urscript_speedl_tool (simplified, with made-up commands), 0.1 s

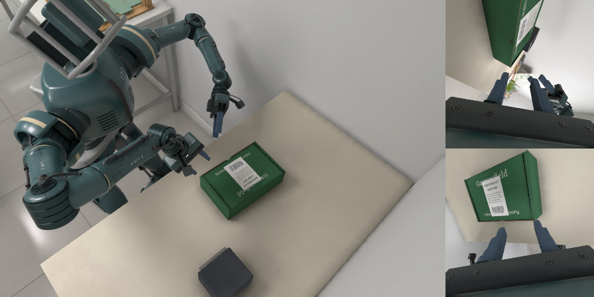R -49 871 543, 44 89 16, -68 44 -58, 50. L 5 915 706, -8 26 -96, 20 -94 -27, 40. Base. Camera 1046, 2 82 57, 100 -3 0

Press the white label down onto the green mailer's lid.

halt
